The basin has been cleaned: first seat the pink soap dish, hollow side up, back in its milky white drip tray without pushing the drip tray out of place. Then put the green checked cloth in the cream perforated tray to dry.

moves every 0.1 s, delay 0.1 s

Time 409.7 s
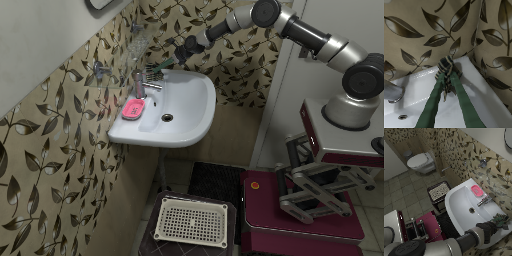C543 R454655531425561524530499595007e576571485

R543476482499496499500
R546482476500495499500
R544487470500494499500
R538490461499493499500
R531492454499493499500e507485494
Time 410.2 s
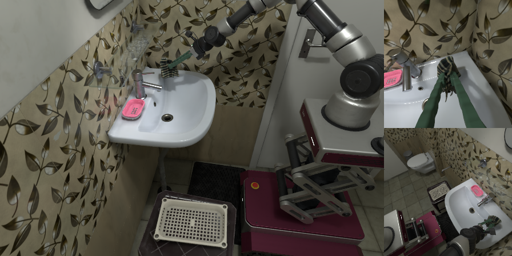C543 R475644518424562519523499597007e595549491

R522494448499493500500e496488487
R514496444499493500500e488491483
R510498443499494499500e483494481
R506497444500494499500
R504498444500494499500
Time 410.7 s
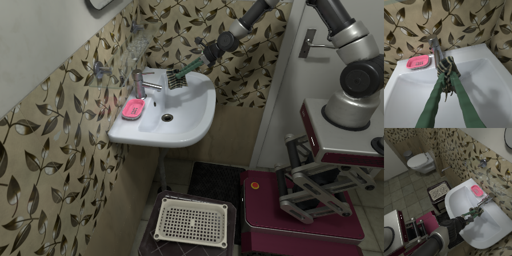C543 R484642490422562510512499599007e601538485

R502499442500494499500
R502500443500495499500
R503500444499495500500
R505500445499494500500
R506499444500494499500e475501472
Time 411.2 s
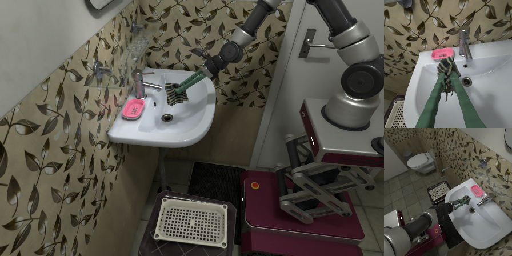C543 R484642459422563502502500600007e595533474

R507500445500494499500e475501469
R508500443500494499500e476503471
R510501446500495500500e478505473
R512501445500495500500e479506473
R514501444500494499500
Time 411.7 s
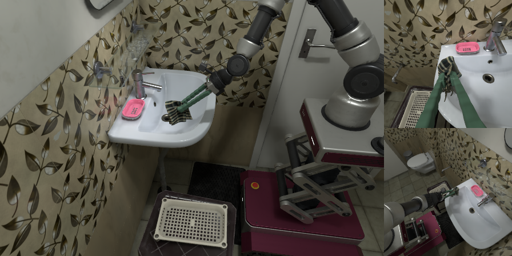C543 R488643429423564494492499600007e588529459

R514500446500494499500
R515501447500495500500
R517503446500495500500
R518505446500494499500
R518507447500494499500
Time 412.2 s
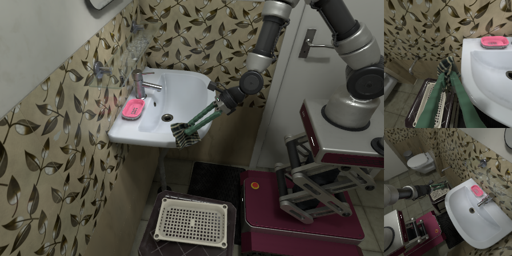C543 R495644399425564487481499598007e583528445

R517512449499494500500e476518474
R516519449499493500500e472524476
R514528454500493499500e467534481
R510535461500493499500
R507542468500493500500
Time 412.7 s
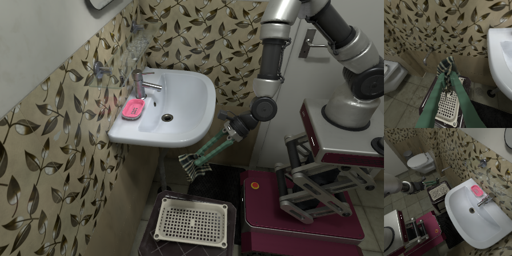C543 R503655373428565478470499595007e573535431

R504547476500493500500
R501551484500493500500
R499554490499494500500e470560503
R497553494499495500500
R497554497500495500500
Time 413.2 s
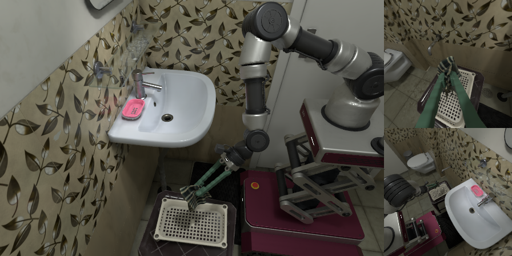C543 R503683363431566469459500591007e557561427

R497552498500494499500
R497549499500495499500
R497540499500496500500
R498533499499496500500e495538504
R498523500e497529501
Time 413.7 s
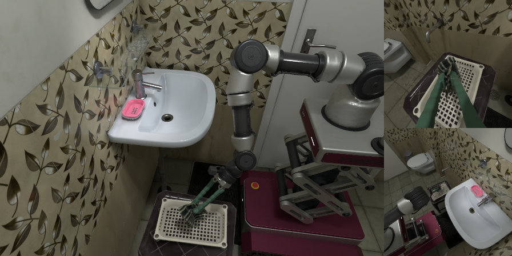C543 R501709361435567464451500587007e549587429

R500515500500499500500e498523501
R501506499500499500500
hold
hold
hold
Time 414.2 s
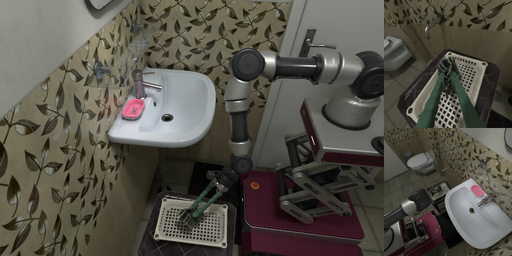C543 R500714361436566462449500586007e548594430

hold
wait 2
R502509500
R502519501
R502525501
R502525501
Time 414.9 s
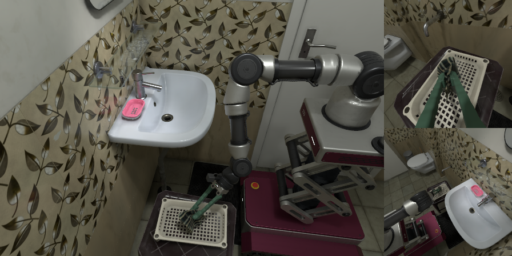C543 R500720362436567462449500586007e548598430

R503523501
R503519501
R502514501
R501509501500501500540e501514496
R502505500500501500540
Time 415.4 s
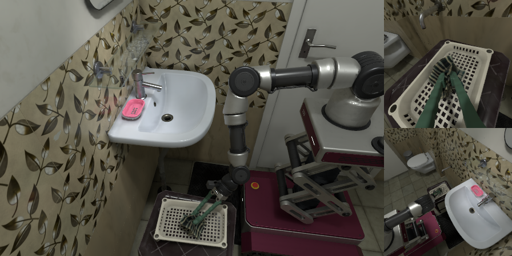C543 R501731362436566462449500586007e549610430

R502501499501500500540
hold
hold
hold
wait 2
R503488501500500500510
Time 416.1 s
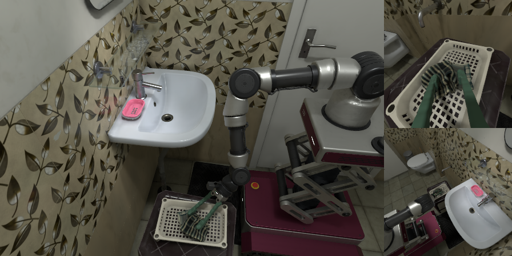C543 R501732362436567463450500586050e549611429

R506476503500500500524
R511465506
R516460508500500500512
R517460509e502466511
R516461509499500501508e503467508
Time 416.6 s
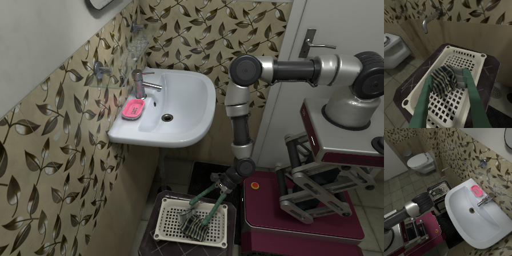C543 R505719365436567463450500586085e549598433

R514468507e504476509
R512473506500500500503
R509482504
R506486502
R504494501
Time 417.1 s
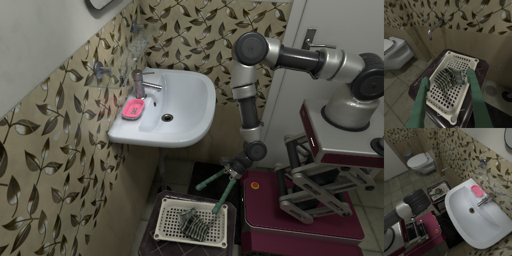C543 R512703368436567462450500586096e551583436

hold
hold
R501499500
hold
hold
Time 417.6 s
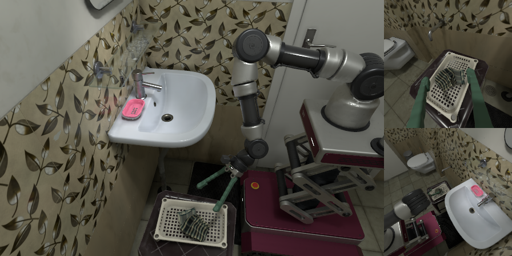C543 R512701369436567462450500586096e551582437

hold
hold
hold
hold
hold
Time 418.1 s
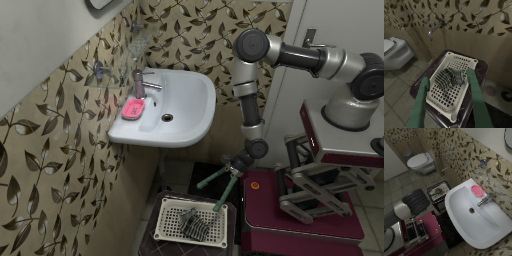C543 R512701369436567462450500586096e551582437

done
